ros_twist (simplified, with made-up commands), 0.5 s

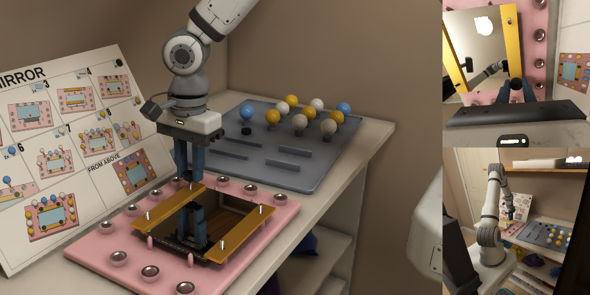R 543 252 80, 0 0 -100, 100 2 0, 25. Base. Camera 59 841 475, 52 -74 -41, -82 -58 0

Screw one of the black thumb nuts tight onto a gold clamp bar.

twist: {linear: {x: 0.001, y: 0.000, z: -0.015}, angular: {x: 0.01, y: 0.01, z: 0.00}}
gripper: {position: 0.000}
cmd_vel: {linear: {x: 0.000, y: 0.000}, angular: {z: 0.000}}
